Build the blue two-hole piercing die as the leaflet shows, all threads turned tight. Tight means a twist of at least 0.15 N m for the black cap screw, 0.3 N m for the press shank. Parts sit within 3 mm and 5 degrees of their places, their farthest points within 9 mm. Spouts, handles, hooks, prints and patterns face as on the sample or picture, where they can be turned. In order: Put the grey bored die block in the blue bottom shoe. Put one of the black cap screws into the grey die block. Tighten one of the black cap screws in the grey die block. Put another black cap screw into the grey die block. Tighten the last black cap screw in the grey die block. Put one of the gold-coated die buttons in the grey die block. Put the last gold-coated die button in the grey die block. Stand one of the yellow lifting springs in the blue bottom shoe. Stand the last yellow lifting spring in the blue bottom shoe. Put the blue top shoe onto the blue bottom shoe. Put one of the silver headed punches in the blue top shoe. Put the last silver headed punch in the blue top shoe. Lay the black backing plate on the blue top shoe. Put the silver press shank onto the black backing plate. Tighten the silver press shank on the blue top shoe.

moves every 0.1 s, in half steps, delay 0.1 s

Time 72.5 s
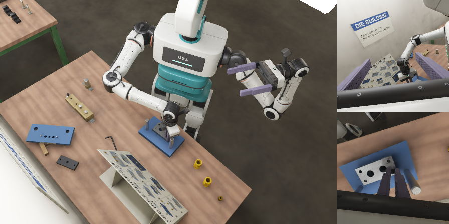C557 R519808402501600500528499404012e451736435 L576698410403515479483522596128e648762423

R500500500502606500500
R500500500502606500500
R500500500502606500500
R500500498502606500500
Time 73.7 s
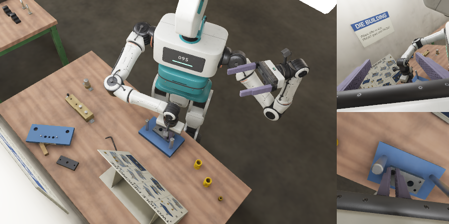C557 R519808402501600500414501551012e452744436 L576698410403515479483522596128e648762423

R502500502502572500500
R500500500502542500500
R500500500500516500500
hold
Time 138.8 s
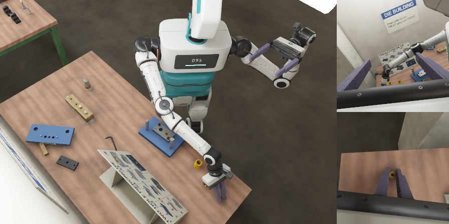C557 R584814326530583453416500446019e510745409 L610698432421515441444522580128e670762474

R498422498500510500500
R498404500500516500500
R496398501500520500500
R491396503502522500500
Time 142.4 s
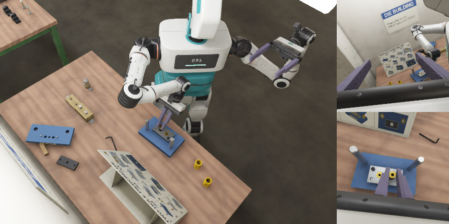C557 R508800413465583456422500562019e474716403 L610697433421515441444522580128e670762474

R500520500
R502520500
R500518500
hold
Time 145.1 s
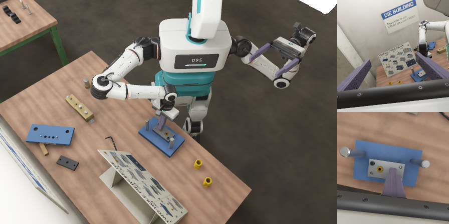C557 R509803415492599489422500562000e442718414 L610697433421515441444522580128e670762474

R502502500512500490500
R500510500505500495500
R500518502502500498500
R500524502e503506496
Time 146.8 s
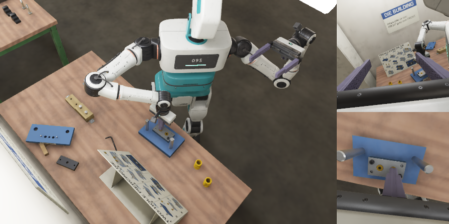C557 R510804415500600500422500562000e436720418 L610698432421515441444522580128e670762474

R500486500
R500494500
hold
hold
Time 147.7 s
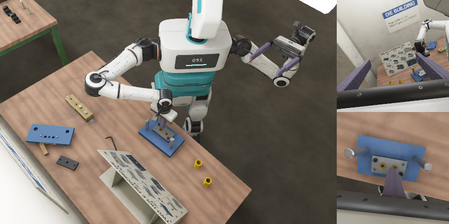C557 R511801415500600500421500561000e438718416 L611697434422515439443522579128e671762478

hold
hold
hold
hold
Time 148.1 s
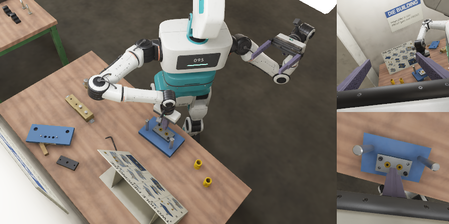C557 R514801413500600500418500557000e441718412 L614697437425515436439522576128e671762482

R513500494496496499540
R527500486492492501540
R549498476488484500540
R567498465482478501540
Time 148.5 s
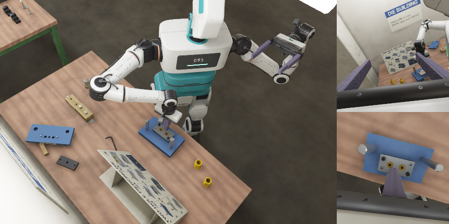C557 R517801412500600497417502555000e444718410 L614697437425515436440522577128e671762482

R578498459480474501540
R579496455477474502500
R576496448477474502500e583488476
R571496441477474504500e574486482
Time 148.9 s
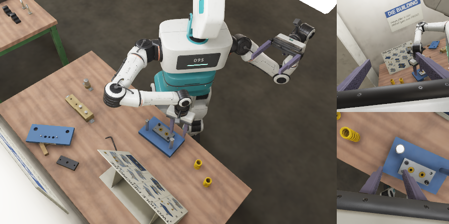C557 R533800403501598483408507538057e461717403 L614698437425515436440522577128e671762482

R562494432477474504500e565492489
R555496426477474506500e548492492
R546496421477474506500
R541494416477474506500
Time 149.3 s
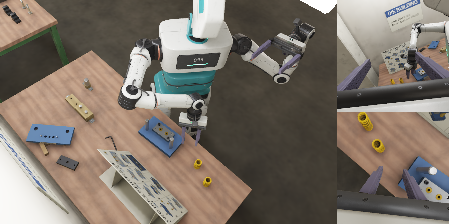C557 R547799389501594467402508518057e475714399 L614697437425515436440522577128e671762482

R535494415476476508500
R532496422478480508500
R524496441483484507500
R513496462489490504500e516494501
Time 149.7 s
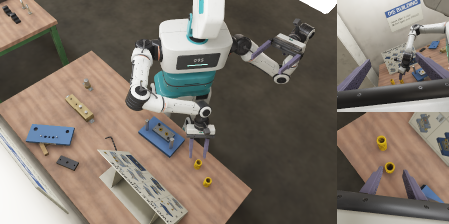C557 R555798371503587452400502499057e483715399 L614697437425515436440522577128e671762482

R505498483494496501500
R501500496498498500500
hold
R500500500
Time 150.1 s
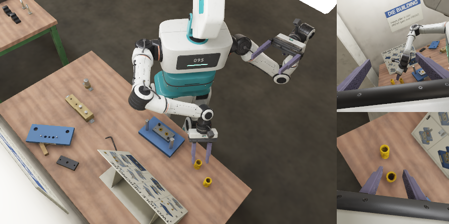C557 R557798366503585447400500494057e485714399 L614697437425515436440522577128e671762482

R500502500
R502512502
R502522502
R502534502
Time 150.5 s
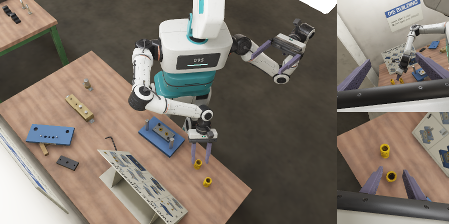C557 R557800366503585447400500494057e485714399 L614698437425515436440522577128e671762482

R502542502
R500540500
R500534500
R500526500
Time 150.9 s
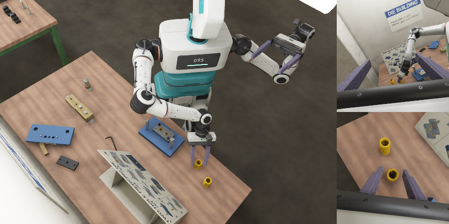C557 R557808366503585447400500494057e487719398 L614698437425515436440522577128e671762482

R500520500
R500512500
R500504500
hold
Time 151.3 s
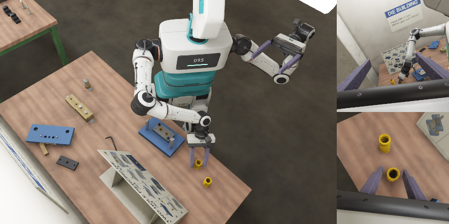C557 R558812366503585447400500494057e487722398 L614698437425515436440522577128e671762482

hold
R500500500500500500460
R500500500500500500460
R500500500500500500460
R500500500500500500460
R500500500500500500466
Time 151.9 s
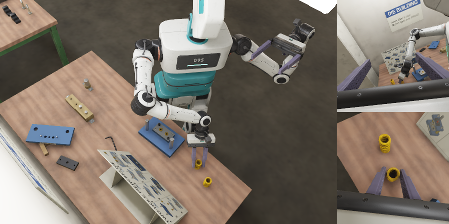C557 R558812366503585447400500494034e487722398 L614698437425515436440522577128e671762482

hold
R500494500
R500480500
R491460507500504500500e489468502
R473442516500510500500
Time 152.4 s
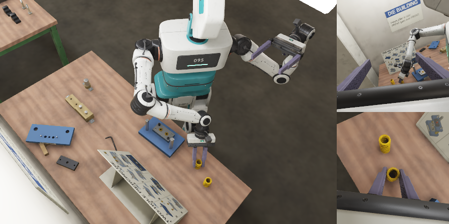C557 R558811366503585447400500494034e487722398 L614698437425515436440522577128e671762482

R454432529500516500500
R443434539500520500500
R432440543500524502500
R429442545500524502500
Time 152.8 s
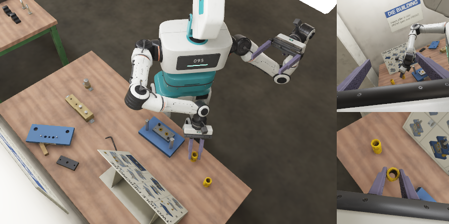C557 R549797372498585447400501504034e480712399 L614697437424515436440522577128e672762482

R429442545500526502500
R429442545500526500500e463460516
R432444543500524500500e460460518
R434446541502524502500
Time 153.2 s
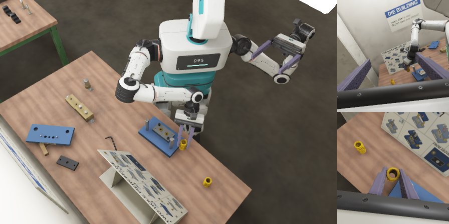C557 R534784382489585448403501522034e471704402 L614697437424515436440522577128e671762482

R448464534502520502500
R470492519500512500500
R488508508
R495506503
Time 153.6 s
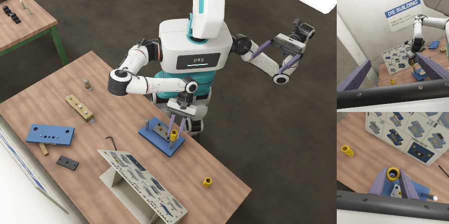C557 R523777389482585450406501535034e464700405 L614698437425515436440522577128e671762482

hold
hold
hold
R500510498
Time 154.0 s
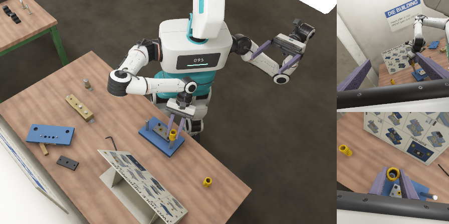C557 R522777389481585451407500536034e464700405 L614698437425515436440522577128e671762482

R500522498
R500530498
R500536500
R500554500
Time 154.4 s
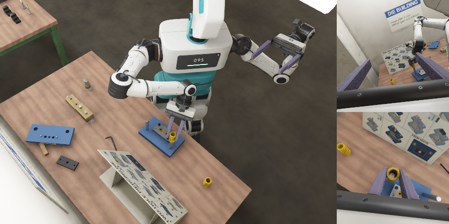C557 R522783389481585451407500536034e465703404 L614698437425515436440522577128e671762482

R500572500e518536487
R500580500
R500576500500500500500
R500558500
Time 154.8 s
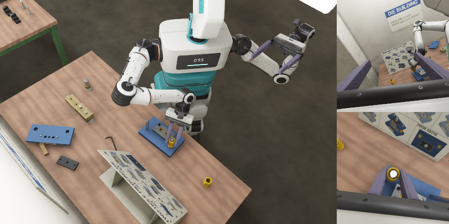C557 R522799389481585450407500536034e468711401 L614698437425515436440522577128e671762482

R500536500
R500516500
hold
hold
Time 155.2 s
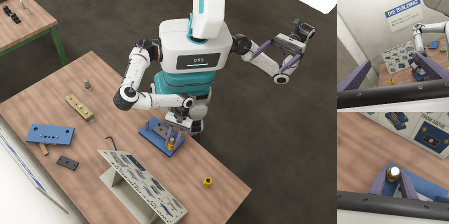C557 R522805389481585450407500536034e470717400 L614698437425515436440522577128e671762482

R500500500
R500500500500500500510
R500500500500500500509
hold
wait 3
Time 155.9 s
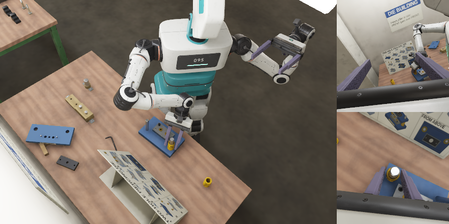C557 R522805389481585450407500536044e470717400 L614698437425515436440522577128e671762482

R500498500
R500484500
R500464498
R502440490500496500500e484454511
R506428477500490500500
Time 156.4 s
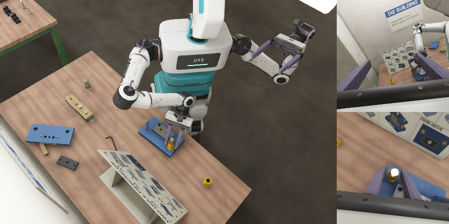C557 R522802389481585450407500536043e469715400 L614698437425515436440522577128e671762482

R513454447500480500500
R520490418500470500514
R528510407500464500500
R538512411500462500500e487504502
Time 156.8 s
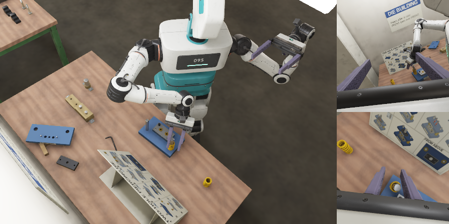C557 R525792378489585448402500522043e463708403 L614697437425515436440522577128e671762482

R551510417500462500500
R562508421498462500500
R569512431498462500500
R577512440500462498500
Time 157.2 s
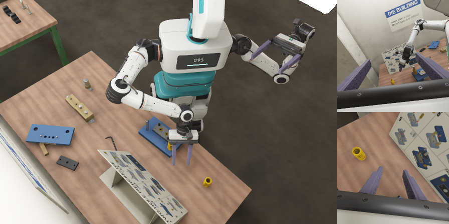C557 R535794359503585447400500494057e463710403 L614697437425515436439522576128e671762482

R586510450500462498500e545514487
R592510461500462498500e555512487
R594510472498462500500
R591510479498464500500
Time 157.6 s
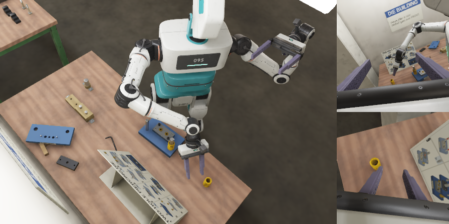C557 R553796347518585451406500466057e473713400 L614697437425515436440522577128e671762482

R571508488500474498500
R548506494500484498500
R525502498
R506502501498496500500
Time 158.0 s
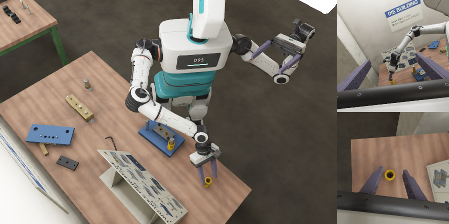C557 R567798344527585455414500449057e482717398 L614698437425515436440522577128e671762482

hold
R500502500500500500500
hold
R500500500
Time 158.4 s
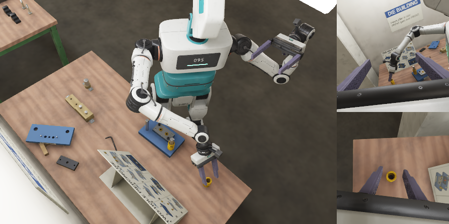C557 R569798344528585455415500447057e483718398 L614697437425515436440522577128e671762482

R500502500 Le508498503
R500510500
R500522502
R500532500
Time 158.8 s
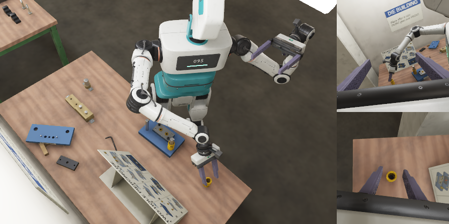C557 R569799344528585455415500447057e483719398 L614698437425515436440522577128e672762482

R502542500
R502540500
R500534500
R498526500
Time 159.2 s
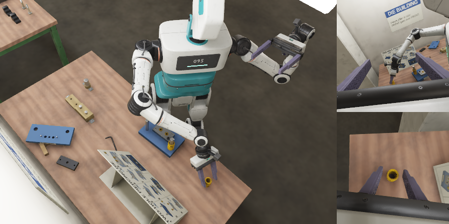C557 R569807344528585455415500447057e484723398 L614698437425515436440522577128e672762482

R500520500
R500512500
hold
hold
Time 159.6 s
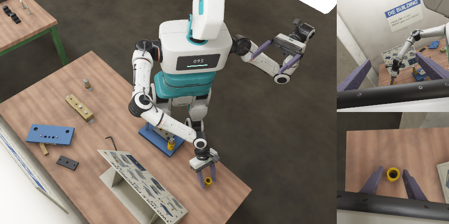C557 R569812344528585455415500447057e485726398 L614698437425515436440522577128e672762482

hold
R500500500500500500460
R500500500500500500460
R500500500500500500460
R500500500500500500460
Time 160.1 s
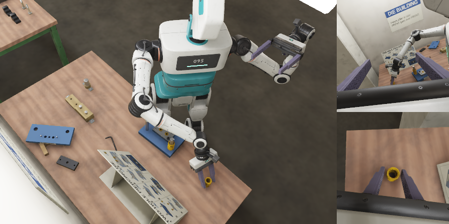C557 R569812344528585455415500447036e485726398 L614698437425515436440522577128e672762482

R500500500500500500490
R500500500500500500490
R500492500500500500490
R500476500
R487460506500494500500
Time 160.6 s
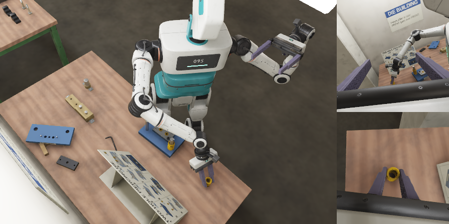C557 R569811344528585455415500447034e485726398 L614698437425515436440522577128e672762482

R458450517500486500500
R434452527500480498500e409462513
R419462533500474498500e395464522
R412472540502470500500
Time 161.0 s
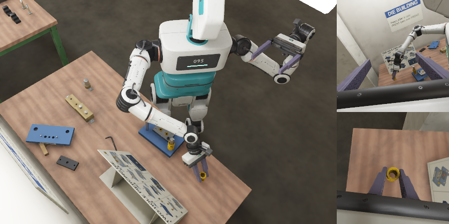C557 R558801348534585458422500437034e472719399 L614697437424515436440522577128e672762482

R411474544502470500500
R415472548500470500500
R418472555500470500500
R421470559502470500500
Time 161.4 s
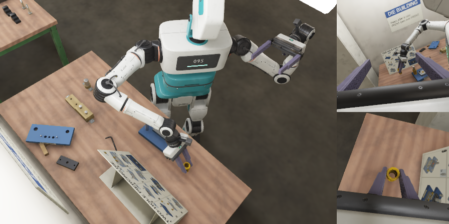C557 R539795358542584467438500421034e448716408 L614698437424515436440522577128e672762482

R422470564502470500500
R425470568500470500500
R427472571500468500500
R431472573502468502500
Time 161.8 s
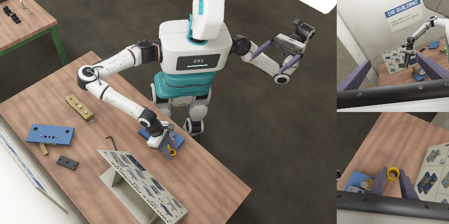C557 R523789372548584477457500410034e429717423 L614698437424515436440522577128e672762482

R434472578502470500500
R437472583500470500500
R441472585500470500500
R446472590502468500500
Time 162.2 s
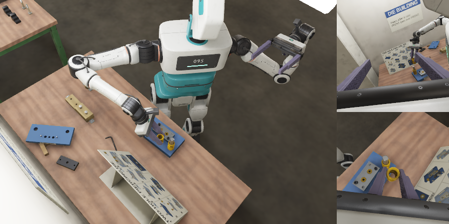C557 R508783390552585488478499402034e416721442 L614697437424515436440522577128e672762482

R450472591502468500500
R454472592502470500500
R456474590502472500500
R465486573502476500500e492528558
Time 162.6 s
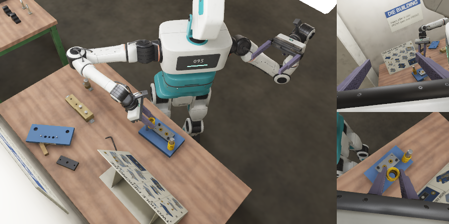C557 R498777409553585500501499400034e409727460 L614698437424515436440522577128e672762482

R480506543502486500500e499524532
R493514519502494500500e500510512
hold
hold
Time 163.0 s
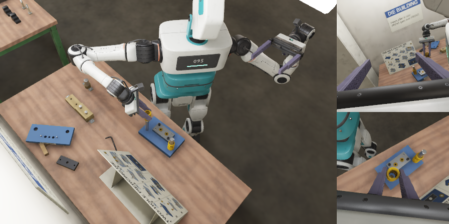C557 R494777417553585505510500400034e408731469 L614697437425515436440522577128e672762482

hold
R498510498
R496522497
R496530499
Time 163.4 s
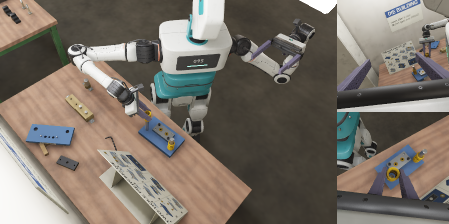C557 R494778417553585505510500400034e408731469 L614698437425515436440522577128e672762482

R498536500
R500554500
R500572500
R498580500
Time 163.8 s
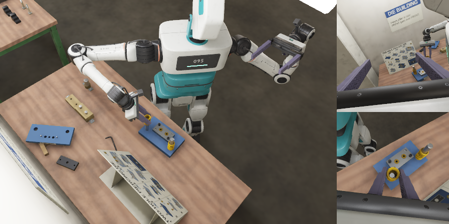C557 R494790417553585506510500400034e408731470 L614698437425515436440522577128e672762482

R498576500
R500556500
R500536500
R500516500
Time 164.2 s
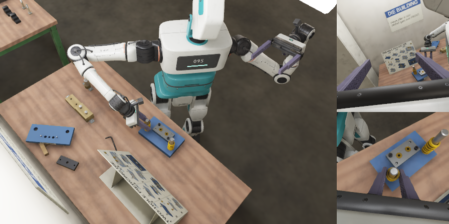C557 R493803417553585506510500400034e408730468 L614698437425515436440522577128e672762482

hold
hold
R500500500
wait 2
R500500500500500500510
